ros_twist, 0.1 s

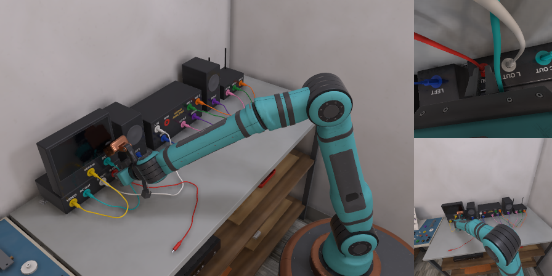R 817 380 40, 82 -5 -57, 6 100 0, 10. Camera -20 1035 955, 46 -66 -60, -83 -56 -2

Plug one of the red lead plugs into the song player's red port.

twist: {linear: {x: -0.005, y: -0.004, z: 0.000}, angular: {x: 0.04, y: -0.04, z: -0.01}}
gripper: {position: 0.029}
